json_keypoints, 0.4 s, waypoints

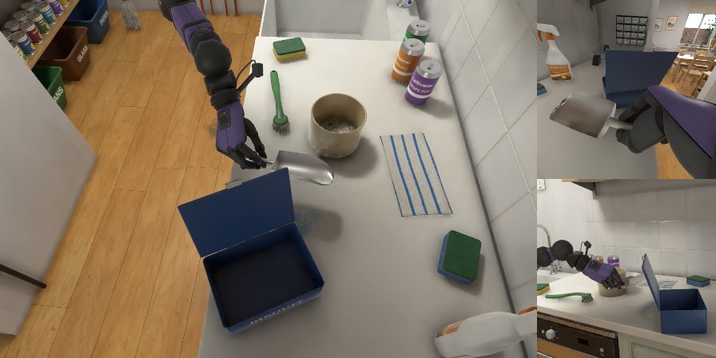R 428 267 109, 18 56 -81, 98 -14 12, 10, tips 15 34 122, 24 59 122, 7 59 122, -8 28 67, -17 30 58. Base. Camera 849 342 710, -53 -7 -85, -10 99 -3
{"arm": {"points": [406.6, 199.9, 206.0, 413.3, 269.2, 107.2, 442.9, 264.9, 110.8], "thumb": [15.1, 33.7, 121.9], "index": [23.5, 59.1, 122.2], "middle": [6.6, 58.6, 122.1], "ring": [-7.7, 28.0, 66.7], "little": [-16.7, 29.8, 58.3]}, "base": [0.0, 0.0, 0.000]}

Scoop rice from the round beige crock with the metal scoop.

{"arm": {"points": [406.5, 202.0, 216.5, 418.9, 271.0, 118.6, 438.5, 268.2, 121.1], "thumb": [17.5, 53.8, 113.3], "index": [22.3, 49.9, 119.5], "middle": [5.9, 49.6, 118.1], "ring": [-7.8, 27.9, 64.5], "little": [-16.5, 30.4, 58.1]}}
